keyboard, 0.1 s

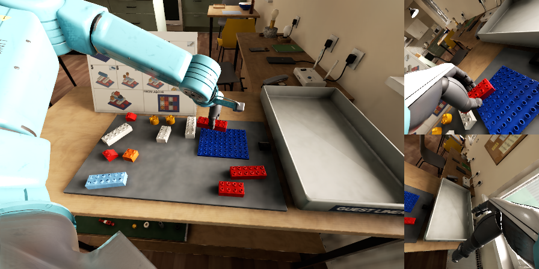R 284 77 132, 0 100 0, 56 0 83, 96, tips 15 -12 123, 21 106 124, 4 106 125. L 37 347 402, 0 100 1, -25 1 -97, 26, tips 15 -25 124, 21 -65 125, 4 -66 125. Base. Camera 426, 0 71 70, 100 0 0

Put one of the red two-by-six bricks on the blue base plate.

L> d7 f8 q3 x15
